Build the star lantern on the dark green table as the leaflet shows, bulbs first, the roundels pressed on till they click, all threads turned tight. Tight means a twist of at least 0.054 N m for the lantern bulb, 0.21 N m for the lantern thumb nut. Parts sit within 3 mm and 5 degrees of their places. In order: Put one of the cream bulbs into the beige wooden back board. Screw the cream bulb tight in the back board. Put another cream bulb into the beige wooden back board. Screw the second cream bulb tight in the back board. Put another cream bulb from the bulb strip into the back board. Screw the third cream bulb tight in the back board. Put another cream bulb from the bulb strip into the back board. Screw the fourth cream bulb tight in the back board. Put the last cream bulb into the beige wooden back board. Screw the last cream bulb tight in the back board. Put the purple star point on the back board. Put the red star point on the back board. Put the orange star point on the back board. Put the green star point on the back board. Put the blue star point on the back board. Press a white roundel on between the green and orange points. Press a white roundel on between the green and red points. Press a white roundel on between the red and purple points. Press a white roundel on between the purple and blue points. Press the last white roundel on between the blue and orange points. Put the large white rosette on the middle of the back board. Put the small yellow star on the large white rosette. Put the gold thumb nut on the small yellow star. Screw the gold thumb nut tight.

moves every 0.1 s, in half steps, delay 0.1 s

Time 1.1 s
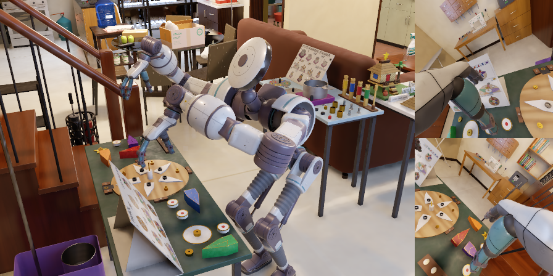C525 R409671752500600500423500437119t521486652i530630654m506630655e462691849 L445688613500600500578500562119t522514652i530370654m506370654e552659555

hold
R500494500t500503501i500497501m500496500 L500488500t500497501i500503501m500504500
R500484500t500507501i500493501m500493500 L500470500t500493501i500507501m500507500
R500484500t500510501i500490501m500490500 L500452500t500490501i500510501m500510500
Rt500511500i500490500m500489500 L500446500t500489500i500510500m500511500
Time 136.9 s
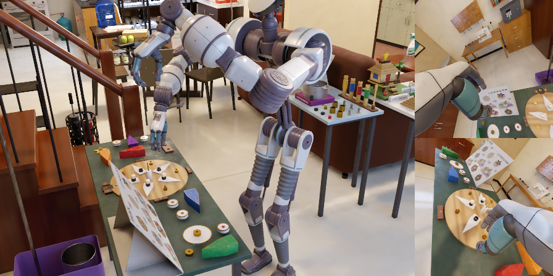C525 R435727716499600500475500403039t522528653i530588654m506587655e466642848 L445608613500600500578500562050t522477653i530407655m506407654e550611573

R489504554501452498500e478408506
R486502552501452498500
R490504552501452498500
R490504552501452498500
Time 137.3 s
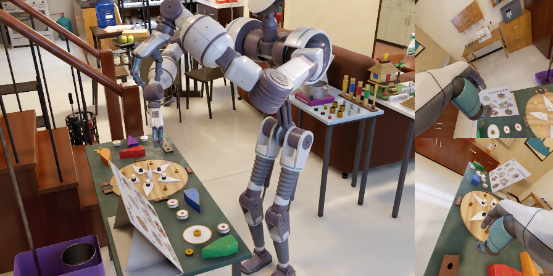C525 R433727727499600501511501401039t522528654i530588654m506587655e462626849 L445609613500600500578500562050t522477653i530407655m506407654e549611573

R490502558501446498500
R489504565501438498500
R486504572501432498500
R485504580501426498500
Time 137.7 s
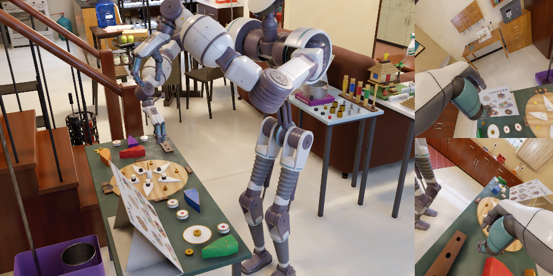C525 R431727740499600500553500415039t522528654i530588654m506587655e462625849 L445609613500600500578500562050t522477653i530407655m506407654e549611573

R485504587501420498500
R485504591503418499500
R485504591504418500500
R485506593504418500500
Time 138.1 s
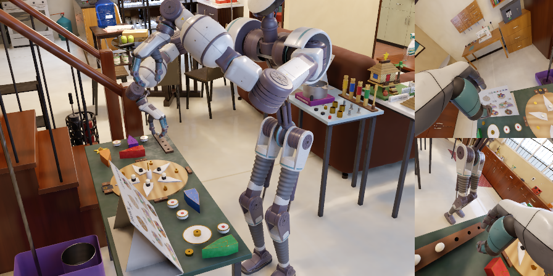C525 R428727759499600498591500459039t522528653i530588654m506587655e462631848 L445609613500600500578500562050t522477653i530407655m506407654e549611573

R483508597504418500500
R484510601504418500500e494488498
R484512601504422501500e494472500
R486518595504430501500
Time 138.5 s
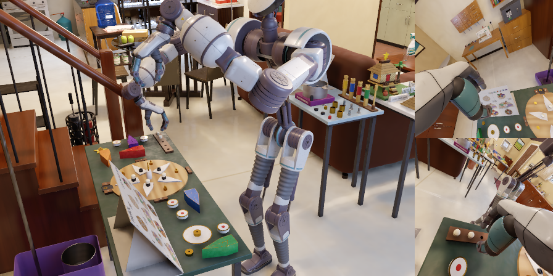C525 R424729780500600498599501517039t522528653i530588654m506587655e461627848 L445609613500600500578500562050t522477653i530407655m506407654e549611573

R490524580504442500500
R493528555504458500500
R497528529504474501500
R500522511
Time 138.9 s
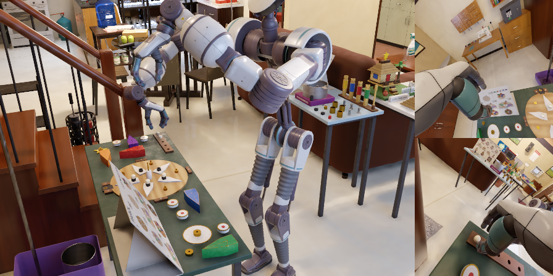C525 R423734793500600499588500547039t522528653i530588654m506587655e461625849 L445609613500600500578500562050t522477653i530407655m506407654e549611573

R499512502502496501500
R500506500
hold
hold
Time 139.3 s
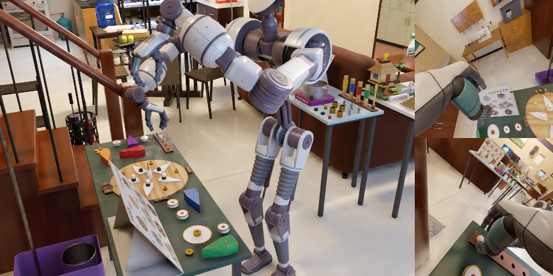C525 R423736793500600500587500549039t522528653i530588654m506587655e462627849 L445609613500600500578500562050t522477653i530407655m506407654e549611573

hold
R499518497t500504500i500497500m500497500
R498532495t500506500i500496500m500495500
R500534496i500496500m500495500
R499524497t500501500i501500500m500499500
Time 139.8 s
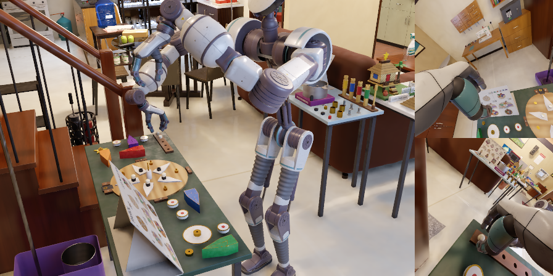C525 R423740792500600500587500549031t522533654i530585654m506584655e462634848 L445609613500600500578500562050t522477653i530407655m506407654e549611573

R500514500t500505499i500497500m500498500
R500506500t499501500i500499500
Rt500502500
Rt500499500i500498500
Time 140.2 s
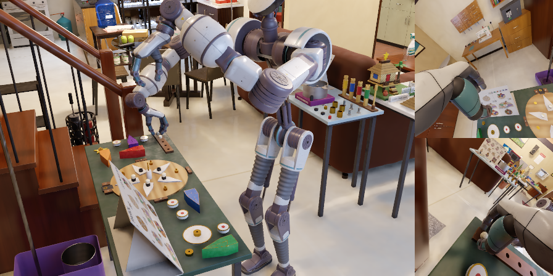C525 R422743792500600500587500549026t522536653i530583654m506581655e463636848 L445609613500600500578500562050t522477653i530407655m506407654e549611573

R500502500t500499500
hold
Rt500501500i500498500m500498500
R501502498t500505500i500495500m500495500
Rm500495500
Rt500505500i500495500m500495500
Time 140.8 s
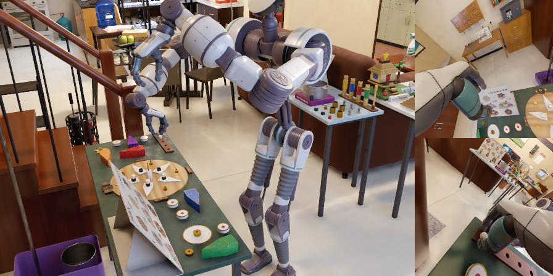C525 R423743792500600500587500549019t522538653i530578655m506577655e463636848 L445609613500600500578500562050t522477653i530407655m506407654e549611573

Rt500504500i500495500m500495500
Rt500499500i500494500m500495500
Ri500494500m500494500
Ri500494500m500500499
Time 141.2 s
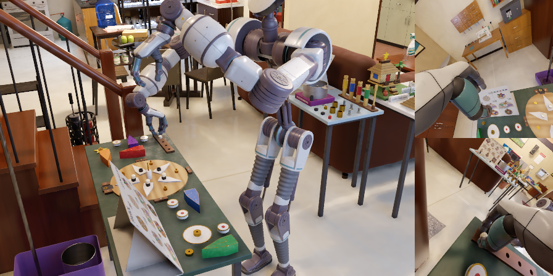C525 R423743792500600500587500549014t522538654i530572655m506572655e463636848 L445609613500600500578500562050t522477653i530407655m506407654e549611573

Ri500494500
Ri500493500
Rt500505499i500497499m500497500
Rt501510497i500496497m500495499
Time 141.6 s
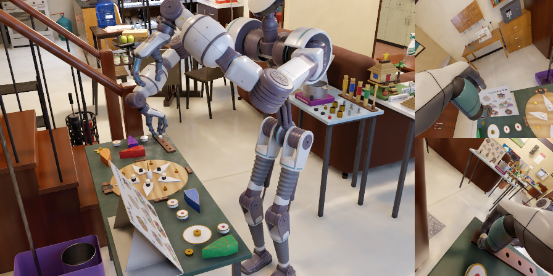C525 R423743792500600501587500549013t521537654i530568656m506573654e463636848 L445609613500600500578500562050t522477653i530407655m506407654e549611573

Rt501515496i499494496m500494498
Rm500496499
R500498500t501512497
R502486501
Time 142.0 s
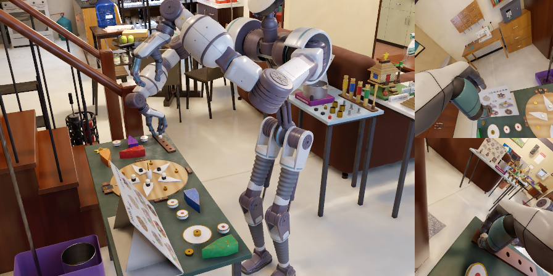C525 R423743792500600500587500549010t522539653i530568654m506571655e463636848 L445609613500600500578500562050t522477653i530407655m506407654e549611573

R501468498t501510497i500494498
R500452483500496500500t501508498i500496498
R504448463500492500500
R509458428500486500500i500495498
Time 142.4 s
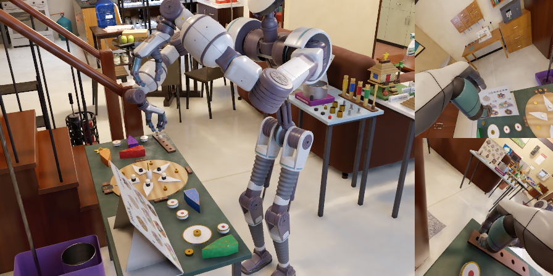C525 R423734788499600500586500551010t522539653i530569654m506571655e462631848 L445609613500600500578500562050t522477653i530407655m506407654e549611573

R511470401500484500500t500510498
R510482394501482498500t500511497i500493498m500496498
R507492402500482500500m501495498
R509498407500482500500t500511497e477572439
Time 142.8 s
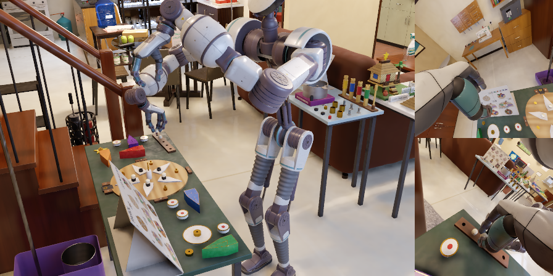C525 R425729768500600500578500562009t522540653i530568654m505571655e460651839 L445609613500600500578500562050t522477653i530407655m506407654e549611573

R509498411500482500500i499494498e464536438
R509498418500484500500m500495497e457512440
R509500422500484500500e456502442
R509500418500482500500e456502437
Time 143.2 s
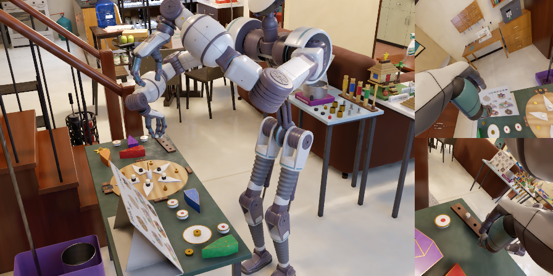C525 R427729750500600501570500571009t522540653i530568654m506571654e451656826 L445609613500600500578500562050t522477653i530407655m506407654e550611573

R509498413498482499500e453500430
R510500409498482499500e453498423
R513500397500478500500e452498410
R512496382499476502500e450496392
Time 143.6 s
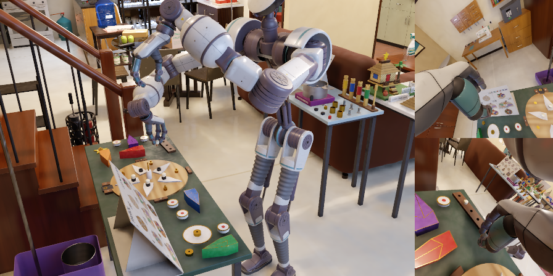C525 R429729730500600500559500581009t522540653i530568654m505571654e441656809 L445609613500600500578500562050t522477653i530407655m506407654e549611573

R514500372499474502500e451498379
R516506368498474499500e457498371
R514508372498476499500e460484372
R511508386500480500500e464464378
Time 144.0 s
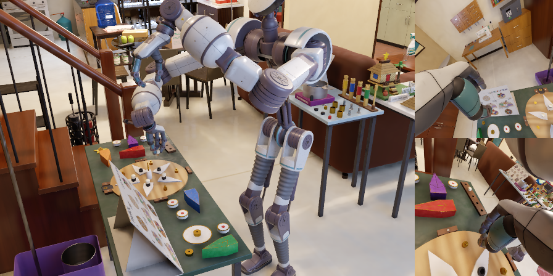C525 R432730702500600500543500590009t522540653i530568654m505571654e431655782 L445609613500600500578500562050t522477653i530407655m506407654e549611573

R510516416500486500500e473462401
R506520447497492501500e483470433
R504520474497496501500e491480464
R502514490e494484483
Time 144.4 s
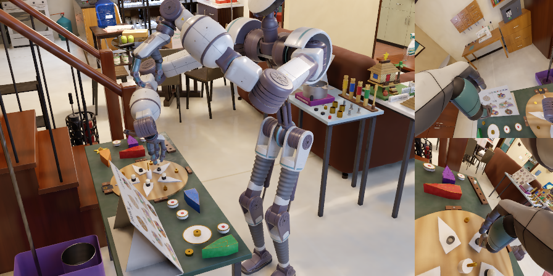C525 R433734689500600500536500593009t522540653i530568654m505571654e427648765 L445609613500600500578500562050t522477653i530407655m506407654e549611573

R501510498e495486491
Re495484496
R500500500
R500500500
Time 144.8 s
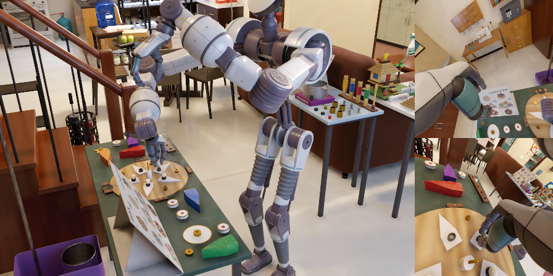C525 R433735688500600500536500593009t522540653i530568654m505571654e426645764 L445609613500600500578500562050t522477653i530407655m506407654e549611573

hold
hold
hold
R501500503e496488499
R502502505e494482498
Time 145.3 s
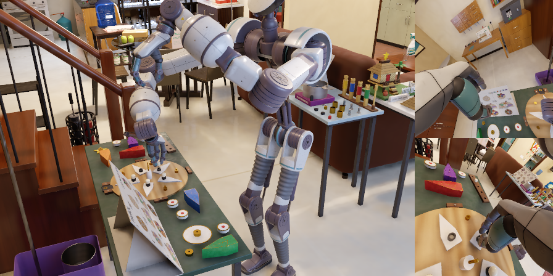C525 R433736689500600500536500593009t522540653i530568654m505571654e426645764 L445609613500600500578500562050t522477653i530407655m506407654e549611573

R500504504500498500500e495482496
R501510503e498488493
R500510500e498496493
R500510500500502500500e500502496
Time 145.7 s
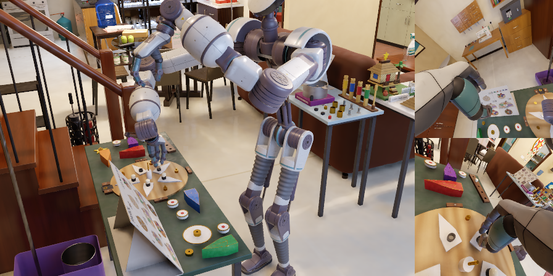C525 R434737689500600500535500594009t522540653i530568654m505571654e425642763 L445609613500600500578500562050t522477653i530407655m506407654e550611573

R499508502501512498500
R499504502500524500500
R501506503500546500500
R501506503500568500500t499511497i500495498m501494498
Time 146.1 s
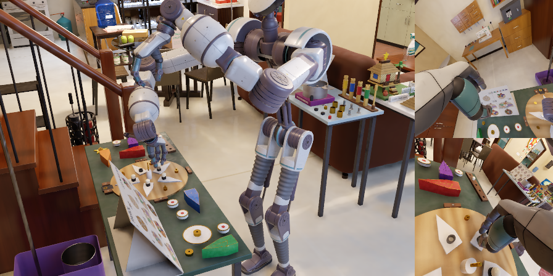C525 R434737690499600500547500588009t522540653i530568654m505571654e426643765 L445609613500600500578500562050t522477653i530407655m506407654e549611573

R501506503499592497500
R503504503499608497500
R503502503498616499500
R504502501498618499500e520502602
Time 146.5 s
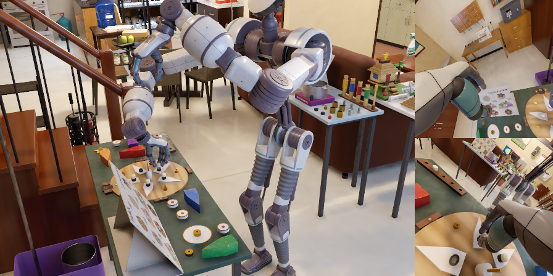C525 R435738690500600501593500538009t521540653i530567654m506571654e428648779 L445609613500600500578500562050t522477653i530407655m506407654e549611573

R504500501496618499500
R504500501496618499500e528488614
R502500501496614499500
R502498501496608499500
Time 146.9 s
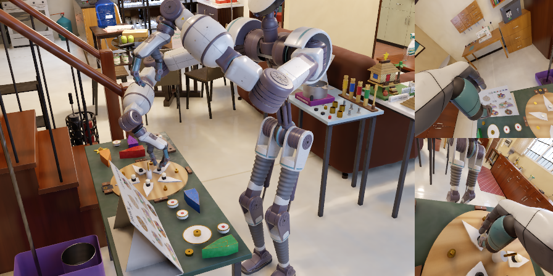C525 R436738690499600502589501454009t521540653i530567654m506571654e433645800 L445609613500600500578500562050t522477653i530407655m506407654e550611573

R500498500496592499500e527474579
R500498500496574500500
R500500500496564500500
R502500501498560499500t501511497i499496499m500492497
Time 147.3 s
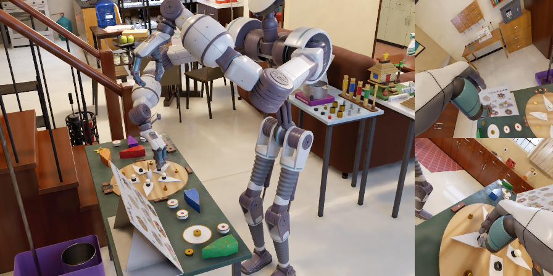C525 R436738689500600501544501410009t521540653i530568654m506572654e438641813 L445609613500600500578500562050t522477653i530407655m506407654e550611573

R502498501498558499500
R502500501497556501500e520510532
R503500499497554501500e528532533
R500500500498556499500e529542529
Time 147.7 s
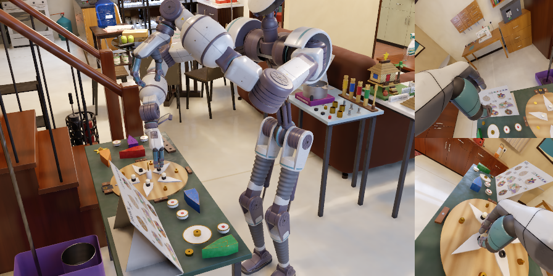C525 R436738689500600501504501400009t521540653i530568654m505571654e442643819 L445609613500600500578500562050t522477653i530407655m506407654e550611573

R500500500500558500500
R500500500499560502500
R498500499499564502500
R498498499499566502500
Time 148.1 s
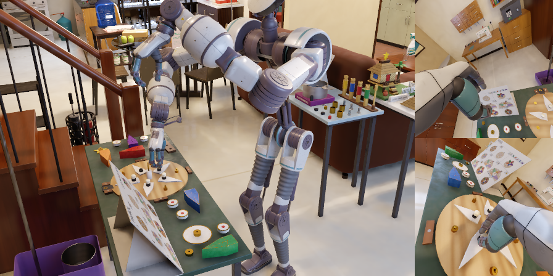C525 R436738688501600500462500408009t521540653i530568654m505571655e446651822 L445609613500600500578500562050t522477653i530407655m506407654e549611573

R498498499500578500500
R496500499502594501500
R496500499501596503500e508580441
R496498500501588503500
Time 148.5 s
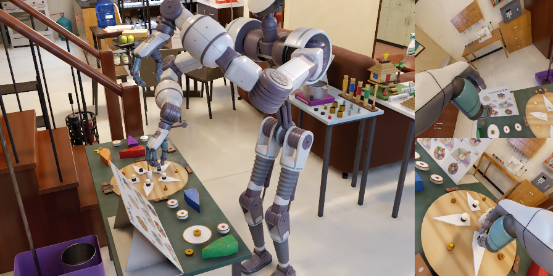C525 R435739688501600499416501446009t522540653i530568654m505571655e449665815 L445609613500600500578500562050t522477653i530407655m506407654e549611573

R496498500502564501500
R500498500504530501500
R500498500
hold
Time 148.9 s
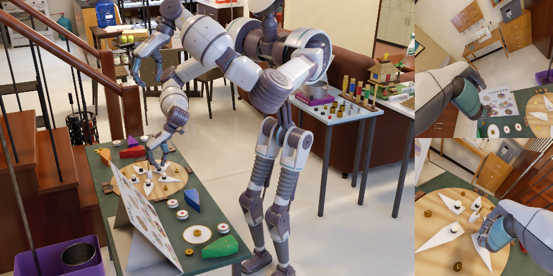C525 R435738688501600500402500480009t522540653i530568654m505571655e450673808 L445609613500600500578500562050t522477653i530407655m506407654e549611573

Rt499510497m501493496
R501500503t500505499i500498499m501497498
R505502504t500499500i500501500m500500501
R507502505500498500500m500501500
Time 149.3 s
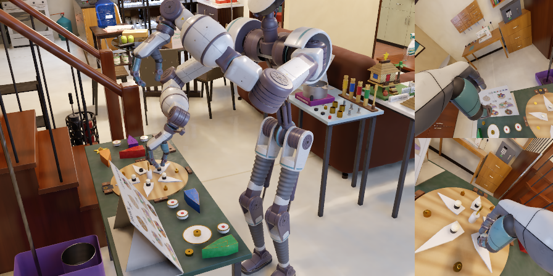C525 R435739688500600500402500480010t522540653i530569655m506572655e450673808 L445609613500600500578500562050t522477653i530407655m506407654e550611573

R505504504500496500500
R503504503500488500500t500499500i500500499m500500499
R503504503500476500500t500498500i500501500m500501500
R502504505500454500500t500495500i500505500m500505500
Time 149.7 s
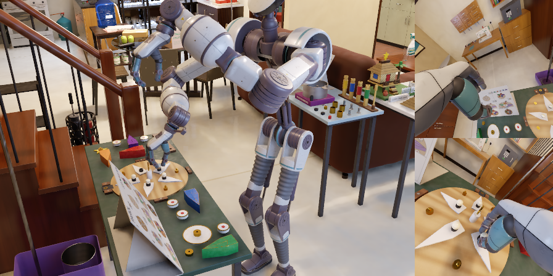C525 R435739688499600500404499471014t522539653i530572655m505574655e450671810 L445609613500600500578500562050t522477653i530407655m506407654e549611573

R502502505501430498500t499495500i499510500m500508500e491430555
R502500505501416498500t499498500i499510499m501508499
R500498506498414499500t499501500i500507499m500503500
R502502507497416497500i500501500
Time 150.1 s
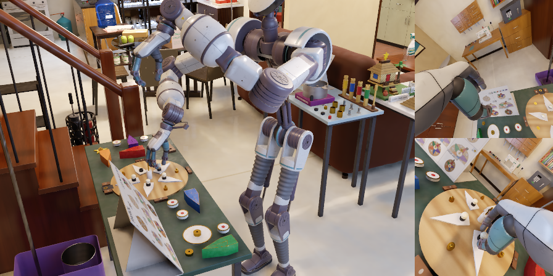C525 R436739689499600502435501424027t521535653i529582654m506582654e448657820 L445609613500600500578500562050t522477653i530407655m506407654e550611574

R499500504497426497500i500498500m500498500
R497498501496438499500i500497501
R497498503498444499500
R497498503499444497500
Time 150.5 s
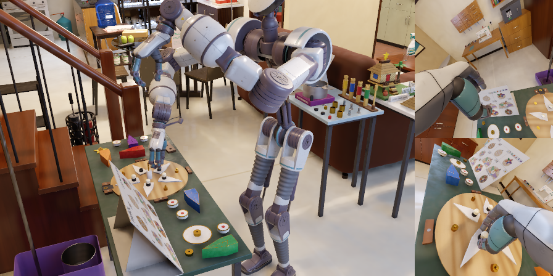C525 R436739690499600501479501402024t521536653i530580655m506580654e445648822 L445609613500600500578500562050t522477653i530407655m506407654e550611573

R497498501499444497500e475464482
R497500501499446497500
R496500500501448498500
R496500500501448498500
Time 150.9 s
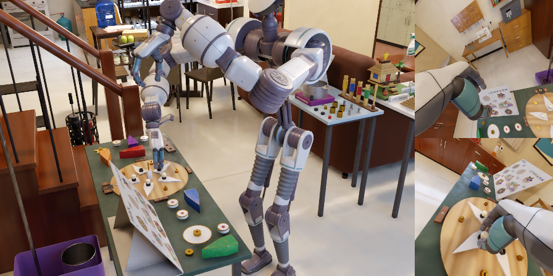C525 R435739690499600500519501402023t521536653i530579655m506580654e441643818 L445609613500600500578500562050t522477653i530407655m506407654e549611573

R496500500501440498500
R497500501501430498500e479510455
R498498499501426498500
R496498499502414501500e473516427
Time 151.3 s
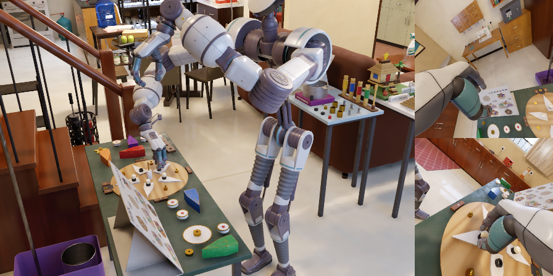C525 R435739690499600500563500422023t521536653i530579655m506580654e437645810 L445609613500600500578500562050t522477653i530407655m506407654e549611573

R496500499502398501500
R495498496503390499500e467518392
R497502497504388500500
R496500494504386500500e474508386
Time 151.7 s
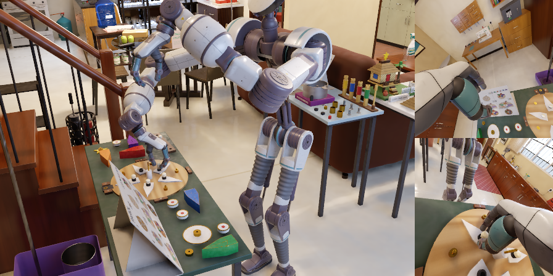C525 R434739690500600498599500489023t521536653i530579655m506580654e431649790 L445609613500600500578500562050t522477653i530407655m506407654e549611573

R496498494504386501500
R498498495506388502500e483494401
R500500496506388502500
R500498496503398503500
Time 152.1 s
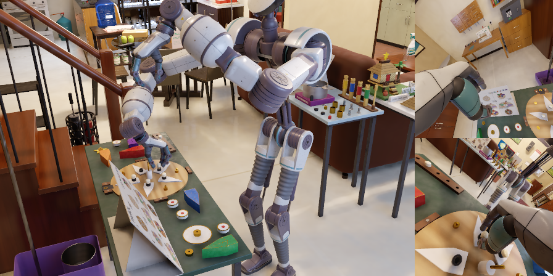C525 R434739689501600498575501566023t521536653i530579655m506580654e428649770 L445609613500600500578500562050t522477653i530407655m506407654e549611573

R501498496503414503500e492484450
R501500496503440503500
R501500498504466501500e493480476
R502500501502486501500
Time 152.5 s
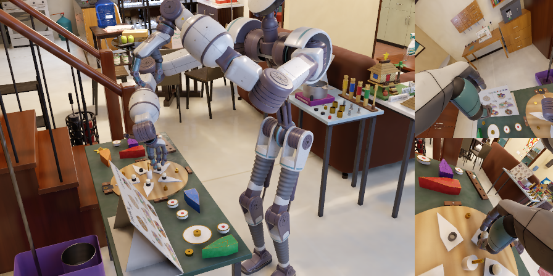C525 R434739689500600500537500593023t521536653i530579655m506580654e426645763 L445609613500600500578500562050t522477653i530407655m506407654e549611573

R500498500502496501500
hold
hold
R500502500i500498500
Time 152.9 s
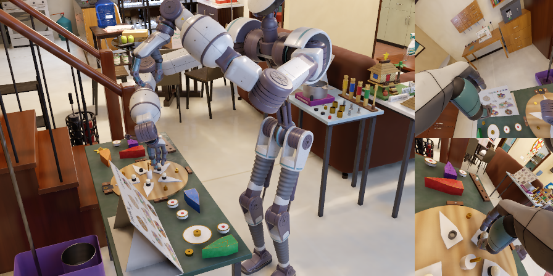C525 R434739689500600500535500594023t521536653i530579655m506580654e426645762 L445609613500600500578500562050t522477653i530407655m506407654e549611573

R500502500500502500500t500504500i500495500m500496500
R500502500500504500500t500505500i500494500
R500500500500506500500i500493499m500496500
R499500502500516500500t500504500i500498499m500495500
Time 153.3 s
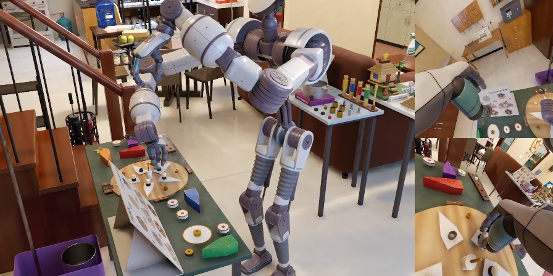C525 R434739689500600500538500593015t521540653i530575655m506576654e426645762 L445609613500600500578500562050t522477653i530407655m506407654e549611573

R499500502500530500500t500504500m500495500
R499500502498552499500t500501500i500498500m500500499e504504523
R499500502498572499500t501505498i500495499m500500499
R500502504498592499500t501508497i500493498m500498498
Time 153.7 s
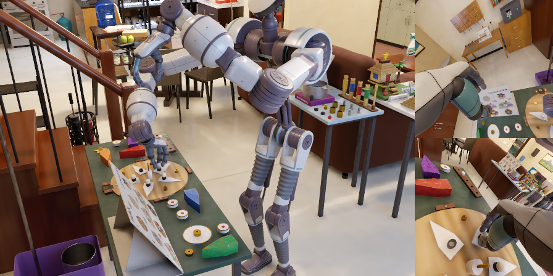C525 R434739689499600500568500573013t521541653i530573655m506576654e427646767 L445608613500600500578500562050t522477653i530407655m506407654e550611573

R500504504498608499500t501509497i500493498m500496499e509510575
R500502504499614497500t501510497m500495498
R502502505497614497500e518500602
R503502503496614499500i499494498
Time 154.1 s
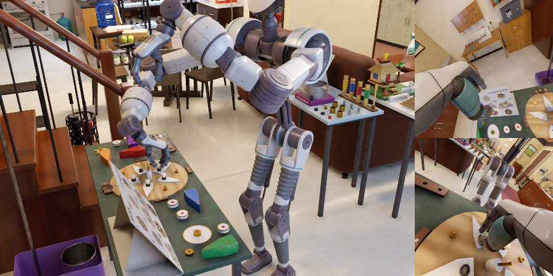C525 R434739690500600501600500500010t521543652i530571654m505575654e430648784 L445609613500600500578500562050t522477653i530407655m506407654e550611573

R503500503496614499500e528486614
R503500503496612499500
R501502503496606500500
R502500501496590500500e527474579
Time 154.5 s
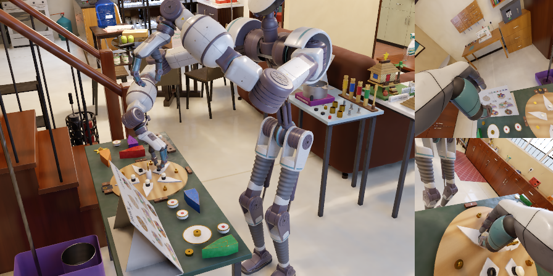C525 R435739690500600502569502427010t521543652i530571654m505576654e435645806 L445609613500600500578500562050t522477653i530407655m506407654e550611573

R502500501496572500500
R500500500496562500500
R502500501496558500500
R502500501497556501500e519500533
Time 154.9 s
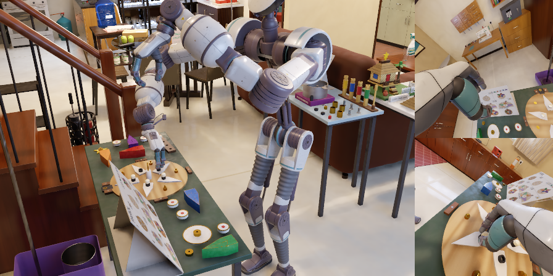C525 R435739690500600501526501403010t522543652i530571654m505576654e439641815 L445609613500600500578500562050t522477653i530407655m506407654e550611573

R502500501497556501500e525520534
R500500500497554501500e527530530
R500500500497554501500
R500500500500556500500
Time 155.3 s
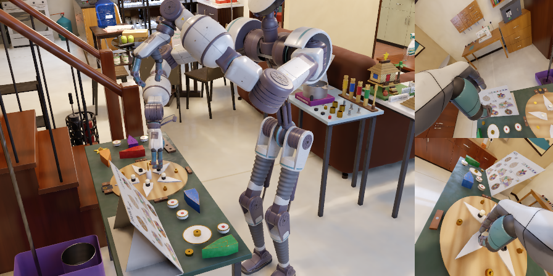C525 R436739689501600500485500401009t522544652i530571654m505576654e444646821 L445609613500600500578500562050t522477653i530407655m506407654e550611573

R500500500500560500500
R500500500499562502500
R500500500499566502500
R500500500501578503500
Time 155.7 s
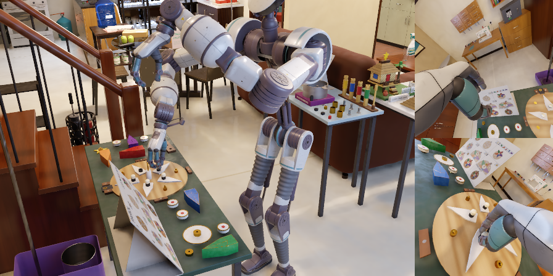C525 R436739689502600500443501418009t522544652i530572654m505576654e447654821 L445609613500600500578500562050t522477653i530407655m506407654e550611573

R500500500501592503500t500508498m501494498e508570458
R498500499501594503500
R497500501502586501500
R499500502504558501500
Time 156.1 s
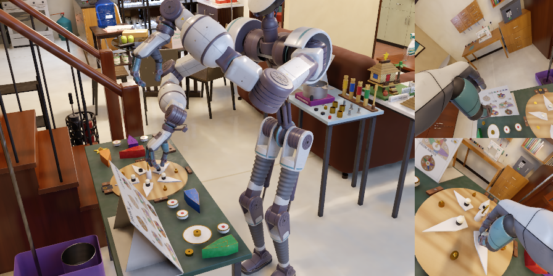C525 R435740688501600498405501469010t522544652i530572655m505576654e449669811 L445609613500600500578500562050t522477653i530407655m506407654e550611573

R501500503503526503500
hold
hold
Rt498507498
